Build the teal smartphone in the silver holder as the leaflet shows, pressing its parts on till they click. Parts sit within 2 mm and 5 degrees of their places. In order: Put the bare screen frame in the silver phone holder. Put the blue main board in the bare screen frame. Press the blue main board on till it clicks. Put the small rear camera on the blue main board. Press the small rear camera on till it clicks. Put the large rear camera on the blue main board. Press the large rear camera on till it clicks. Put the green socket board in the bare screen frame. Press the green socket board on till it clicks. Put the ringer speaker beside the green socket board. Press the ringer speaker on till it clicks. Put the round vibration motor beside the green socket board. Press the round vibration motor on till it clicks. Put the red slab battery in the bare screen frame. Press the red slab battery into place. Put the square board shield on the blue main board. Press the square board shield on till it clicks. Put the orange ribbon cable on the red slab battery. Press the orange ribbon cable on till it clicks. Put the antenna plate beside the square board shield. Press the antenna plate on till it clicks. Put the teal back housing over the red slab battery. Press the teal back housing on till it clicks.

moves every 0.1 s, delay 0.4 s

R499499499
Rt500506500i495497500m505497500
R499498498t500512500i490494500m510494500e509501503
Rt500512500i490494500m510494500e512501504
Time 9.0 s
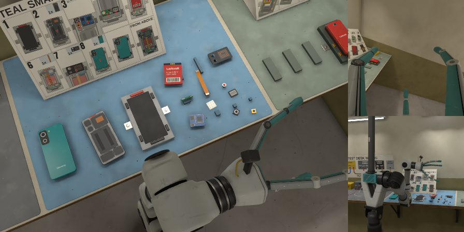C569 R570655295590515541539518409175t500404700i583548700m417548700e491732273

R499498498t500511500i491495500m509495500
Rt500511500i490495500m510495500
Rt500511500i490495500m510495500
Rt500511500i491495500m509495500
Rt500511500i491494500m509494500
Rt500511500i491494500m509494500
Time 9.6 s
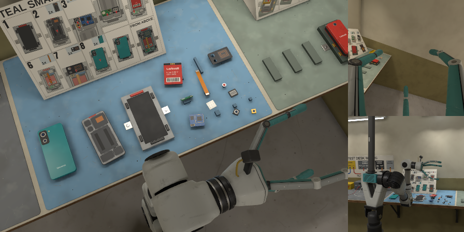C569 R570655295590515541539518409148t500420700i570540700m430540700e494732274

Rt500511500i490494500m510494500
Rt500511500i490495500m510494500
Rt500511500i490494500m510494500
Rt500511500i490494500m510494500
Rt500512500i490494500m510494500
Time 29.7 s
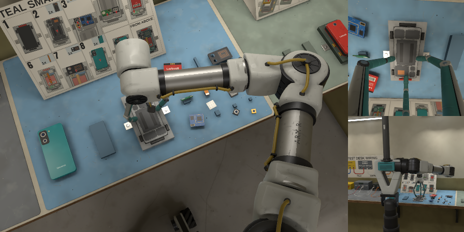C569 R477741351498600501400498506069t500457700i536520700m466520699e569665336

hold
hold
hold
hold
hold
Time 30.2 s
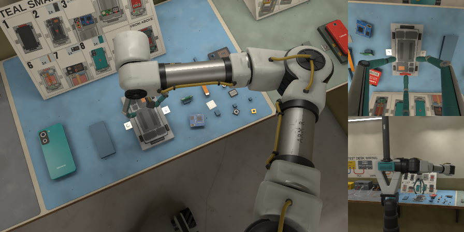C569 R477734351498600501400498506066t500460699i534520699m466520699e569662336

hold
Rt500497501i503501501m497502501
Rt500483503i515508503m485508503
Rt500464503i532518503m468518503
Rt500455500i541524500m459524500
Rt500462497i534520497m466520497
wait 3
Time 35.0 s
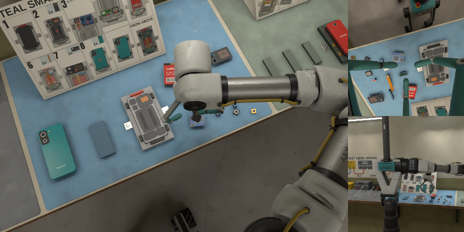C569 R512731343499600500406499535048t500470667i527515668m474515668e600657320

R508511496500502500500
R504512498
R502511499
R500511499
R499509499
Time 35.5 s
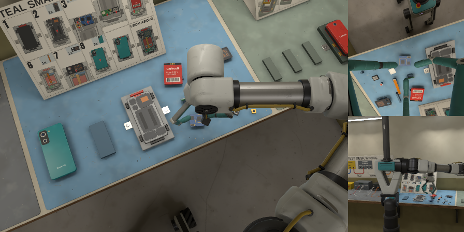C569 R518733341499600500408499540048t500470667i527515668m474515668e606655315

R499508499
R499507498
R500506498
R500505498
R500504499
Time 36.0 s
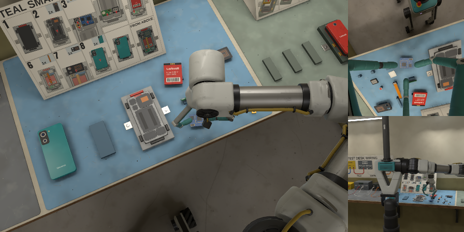C569 R519738341499600500408499540048t500470667i527515668m474515668e606657315

hold
R499501499
hold
hold
hold
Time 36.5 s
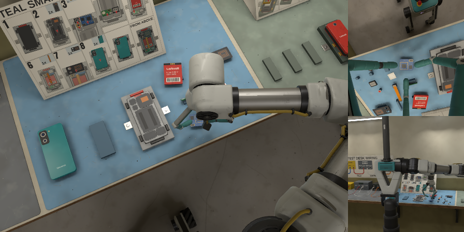C569 R519741341499600500408499540048t500470667i527515668m474515668e606658314

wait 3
R499503498500500499500
R499509498e499500501
R499517497500501499500
R498522498
R499521497
R499516498
hold
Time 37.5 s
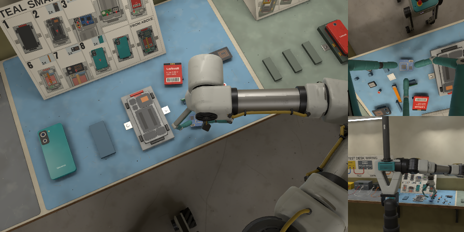C569 R519742341500600500408500540048t500470667i527515668m474515668e606658315

R499503499
hold
hold
hold
hold
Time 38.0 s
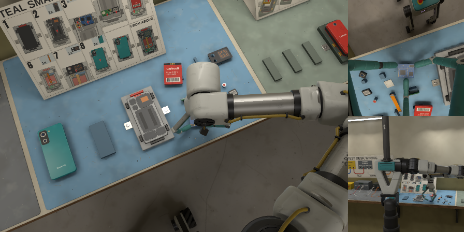C569 R518750340500600500409500541048t500470667i527515668m474515668e604660315

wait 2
R500500498
R500501498t500503500i497499500m502498500
Rt500501499i498499499m502499499
R500501499t500503499i495498498m504497498
R500500499t500503499m504498498
Ri496498499
Rm504498499
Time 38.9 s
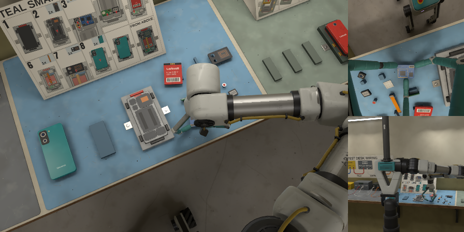C569 R518751340500600500409500541045t500471667i525514668m475515668e604661315

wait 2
R500496499
R499492499
R497485500500499500500
R491481502500498500500
R476483509500494500500
R460489515500491500500
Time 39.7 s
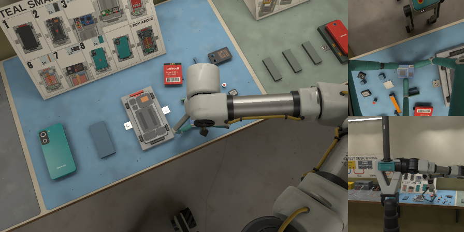C569 R518751340500600500409500541043t500473666i525514667m475514667e604661315

R446494521500488500500
R439496523500487500500e448510535
R437497524500486500500
R437498524501486500500
R440499523501487500500
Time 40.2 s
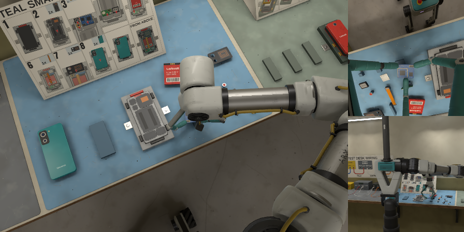C569 R513745343500600500407500536043t500473667i525514667m475514667e600661319

R446500520501488501500
R463505514
R480509507501495501500
R493509502
hold
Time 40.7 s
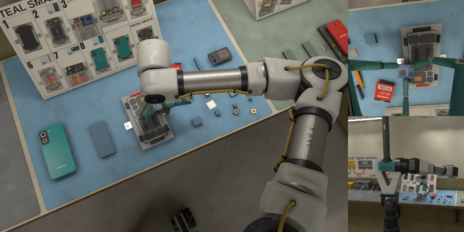C569 R487745353500600499402501518043t500473667i525514667m475514667e576665333

hold
hold
hold
hold
hold
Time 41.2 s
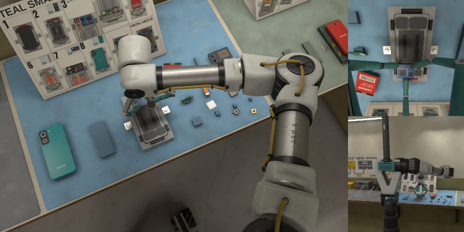C569 R478748357500600500401500510043t500473667i525514667m475514667e567668335

hold
R499500498
R499501498500501500500
R499502498
R499502499
R499502499
Ri497499499m503499499
Rt500501500i499500500m501500500
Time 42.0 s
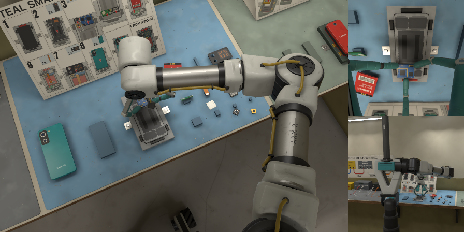C569 R478749356499600500401499511043t500473667i525514667m475514667e567668335

Rt500499500i501500500m499500500
Rt500498500i501501500m499501500
Ri502501500m498501501
R500498499i501501500
R500495499
R500493499
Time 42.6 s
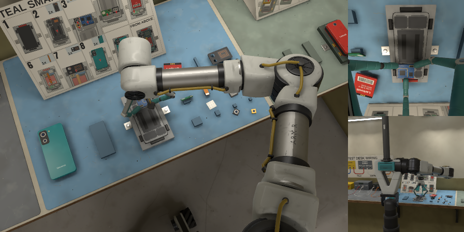C569 R478749356499600500401499511043t500473666i525514667m475514667e567668335

R499491499m500500499
Rt500499500
Rt500499501
R500498498t500499501
hold
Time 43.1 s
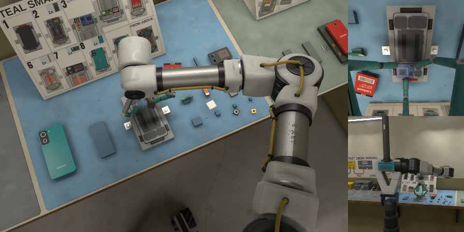C569 R478748356499600500401499511047t500471666i526515667m473515668e567668335

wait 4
Rt500505500i496498500m505498500
hold
Rt500505500i496498500
Rt500505500i496498500m504498500
Rt500505500i496498500m504498500
Rt500505500i496498500m504498500
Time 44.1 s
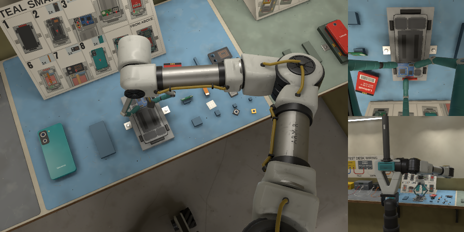C569 R478747356499600500401499511046t500471667i526514667m474514667e567668335

Rt500505500i496498500m504497500
Rt500505500i496498500m504497500
Rt500505500i496498500m504498500
Rt500505500i496498500m504498500
Rt500505500i496498500m504498500
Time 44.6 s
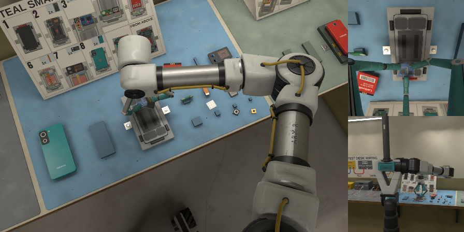C569 R478747356499600500401499511029t500480667i519511667m482511667e567668335

Rt500505500i496497500m504498500
Rt500505500i496497500m504498500
Rt500505500i496498500m504498500
Rt500505500i496498500m504497500
Rt500505500i496498500m504497500
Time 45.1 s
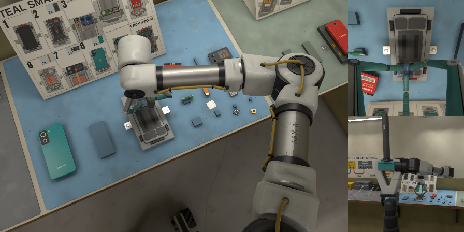C569 R478747356499600500401499511014t500488667i513508667m488507667e567668335

Rt500503500i496498500m504497500
Ri496497500m504497500
Rt500501499i500499499m501499499
Rt500504498i497498498m503498498
R499499500
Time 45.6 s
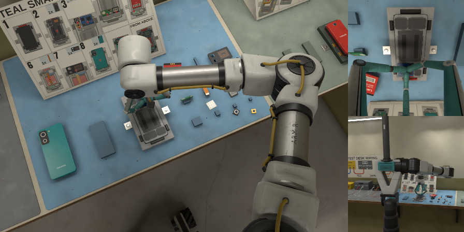C569 R478747356499600500401499511000t500496668i506504667m494504668e567668335

hold
R499499500500500499500
hold
R500499500
hold
R500499501
hold
R499499500t500503498m503498498
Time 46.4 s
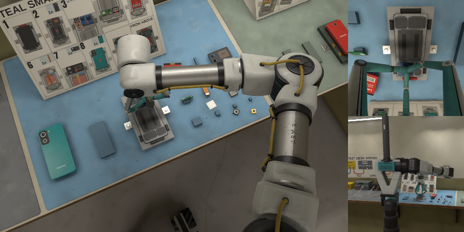C569 R478747357500600500401500511000t500496668i506504668m494504668e567668336

hold
hold
R499499499
R499500499
R499503499
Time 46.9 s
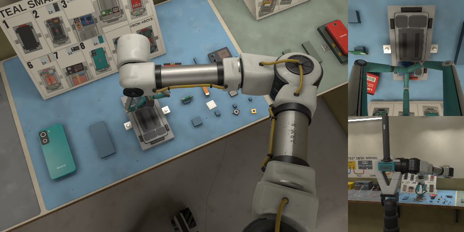C569 R478747357500600500401500511000t500496668i506504668m494504668e566668336

R500505499
R500507499
R500508499t500502498m502499498
R500509499
R499511499t500506496i492495495m508495495
R500513499t500516489i481488486m520488486
R500513499t500525480i471482475m529483475
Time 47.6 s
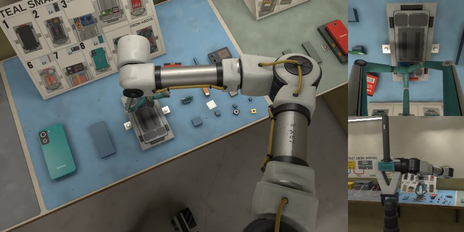C569 R478749357500600500401500511000t500497667i506504668m494504668e566668335

Rt500526480i469482475m531483475
Rt500525482i471482477m530482477
hold
hold
R500504498
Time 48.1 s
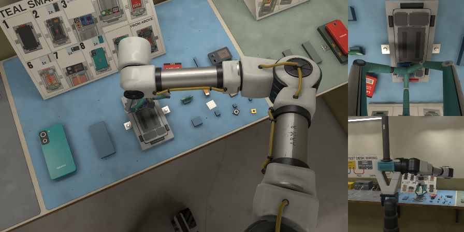C569 R478750358500600500401499511000t500498663i504504663m495503663e566669335

R501496498t500524483i471482478m529482478e502494501
R508484497500499499500t500516489i479486486m522487486
R519472496t500500498i495496497m505496497
R537472495500497500500t500488503i508503502m493504502
R554481494500496500500t500487503i509505503m491505503
R565492493500495499500
R568497492500495500500
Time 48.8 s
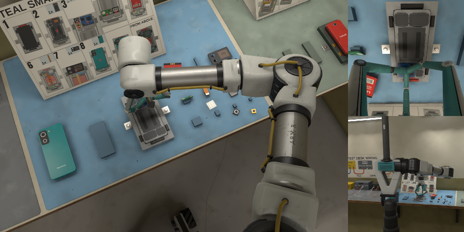C569 R478749357500600500401500511000t500498664i504504664m496503665e567668335

R569498492500495500500
R569498492499496500500
R569498492499496499500
R569498492500495499500
R569499492500495500500
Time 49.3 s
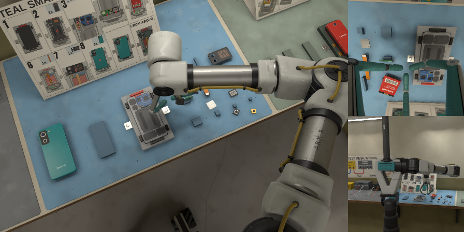C569 R499743356500600501400500505018t500485667i513508667m487508668e586662328

R569499492500495500500
R569498492500495500500
R568498492500495500500
R565498492500496499500
R559499493500496499500
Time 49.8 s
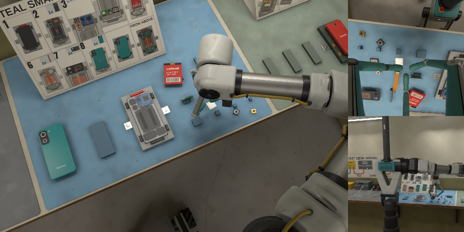C569 R527742354500600500400500499018t500485667i513508668m487508668e609656313

R544501494
R530503496500498500500
hold
hold
R502500499
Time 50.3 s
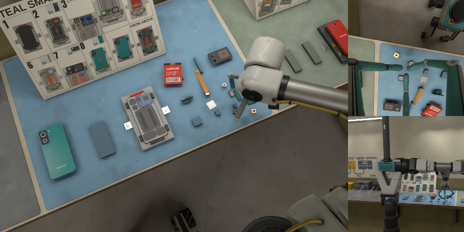C569 R555742352499600500400499492018t500485667i513508668m487508668e623646294

hold
R500499499
hold
hold
hold
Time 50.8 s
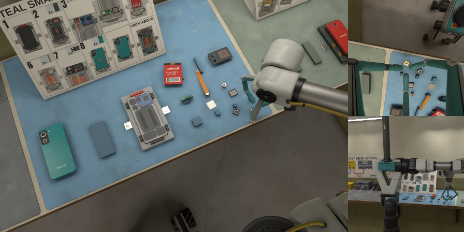C569 R563743351499600500400499490018t500485667i513508668m487508668e626644289

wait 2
R498503498500499500500
R497509497
R497517497500498499500
R497522497
R498521497
R498516498
R499508498
hold
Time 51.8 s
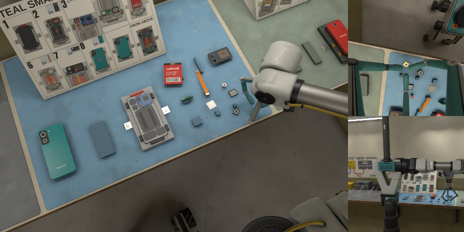C569 R562746351500600500401500489018t500485667i513508668m487508668e625645290

hold
hold
hold
hold
hold
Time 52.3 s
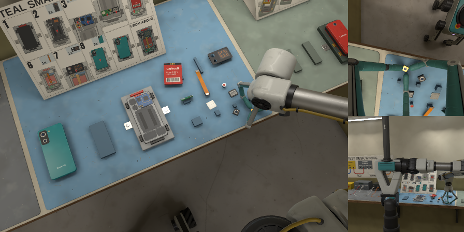C569 R562753350500600500401500489018t500485667i513508668m487508668e624646292

R500501499
R500502499500499500500t500502500i498498500m503498500
Rt500505500i496497500m504497500
Ri496497500m504497500
Rt500499500i499500499m501500499
Rt500502498i497498497m504498497
Ri496498497
hold
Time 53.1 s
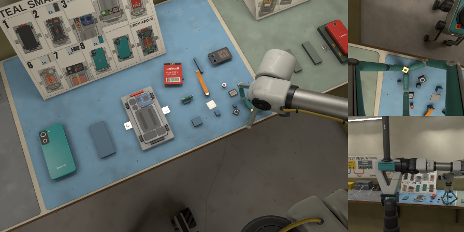C569 R562753350500600500401500488014t500486667i512507668m489506668e624646292

hold
R499496499i497498499
R499493499
R499488498
R498485498
R490480499501499500500
R478478500501498500500
